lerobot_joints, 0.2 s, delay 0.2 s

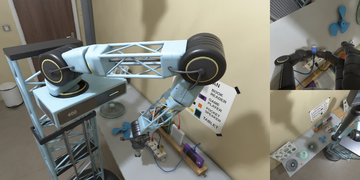R joints -23 74 12 135 -31 -25 -77, 218 280 121, -30 31 -90, -61 66 43, 9, tips 0 -20 158, 30 93 177, 0 13 161, -30 93 177. Torso joints 801. Base. Camera 670 -241 940, -59 63 -52, 72 69 2
{"j1.pos": -23.3, "j2.pos": 74.3, "j3.pos": 12.1, "j4.pos": 135.4, "j5.pos": -31.5, "j6.pos": -24.7, "j7.pos": -77.4, "grip.pos": 6, "thumb_x.pos": 0.0, "thumb_y.pos": -19.6, "thumb_z.pos": 157.8, "index_x.pos": 30.3, "index_y.pos": 93.4, "index_z.pos": 176.9, "middle_x.pos": 0.0, "middle_y.pos": 12.9, "middle_z.pos": 160.6, "ring_x.pos": -30.3, "ring_y.pos": 93.4, "ring_z.pos": 176.7, "t1.pos": 800.6, "forward.pos": 0.0, "left.pos": 0.0, "turn_left.pos": 0.0}

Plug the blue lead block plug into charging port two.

{"j1.pos": -28.4, "j2.pos": 76.0, "j3.pos": 8.1, "j4.pos": 138.5, "j5.pos": -30.4, "j6.pos": -44.8, "j7.pos": -88.3, "grip.pos": 0, "thumb_x.pos": 0.0, "thumb_y.pos": -3.0, "thumb_z.pos": 147.3, "index_x.pos": 30.3, "index_y.pos": 94.5, "index_z.pos": 176.7, "middle_x.pos": 0.0, "middle_y.pos": -13.1, "middle_z.pos": 142.6, "ring_x.pos": -30.3, "ring_y.pos": 93.4, "ring_z.pos": 176.6, "t1.pos": 800.2, "forward.pos": 0.1, "left.pos": 0.0, "turn_left.pos": 0.0}
